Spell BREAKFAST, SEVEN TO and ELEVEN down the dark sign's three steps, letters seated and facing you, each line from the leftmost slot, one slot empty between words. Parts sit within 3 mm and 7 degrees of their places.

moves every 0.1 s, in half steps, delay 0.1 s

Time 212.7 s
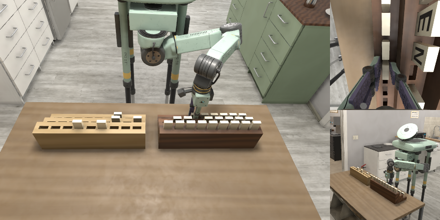C548 R543672400500600500504500400019e583625480

R500438500
R500414500500500500540
R499402514500500500540
R498402533500500500540
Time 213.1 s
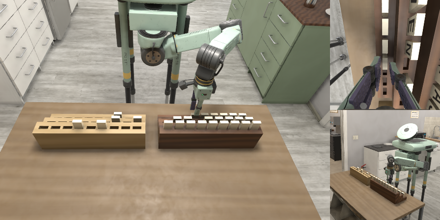C548 R543660400500600500504500400019e582620479

R498420556502500499540
R499440573502500499540e487480560
R498464567500500500540e490494558
R498478547501500502540e493500538
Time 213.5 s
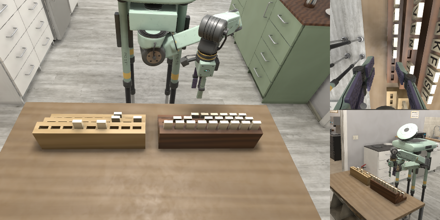C548 R542643411500600499504499400050e579614487

R498490526503500501540
R499498510503500501540
R499502503502500499540
R502502499500500500534
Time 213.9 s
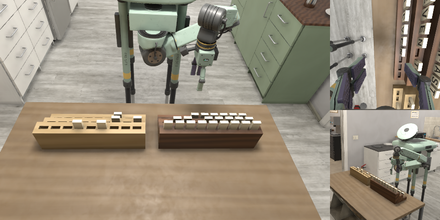C548 R542640417500600500504500400086e578614493

hold
hold
hold
hold
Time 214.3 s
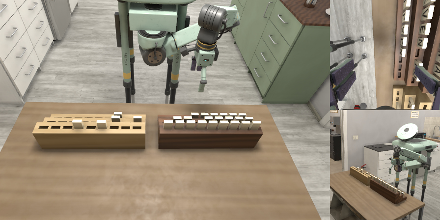C548 R542640417500600500504500400119e578614493

hold
hold
hold
hold
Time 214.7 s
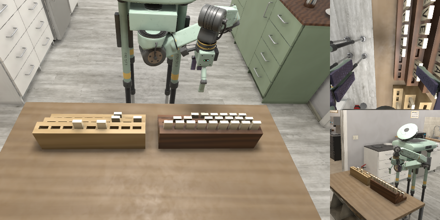C548 R542640417500600500504500400120e578614493

hold
hold
hold
hold
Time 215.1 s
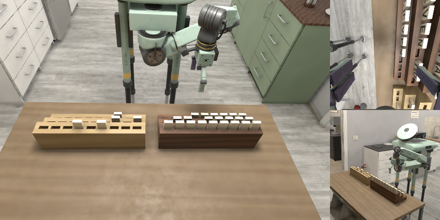C548 R542640417500600500504500400120e578614493

done
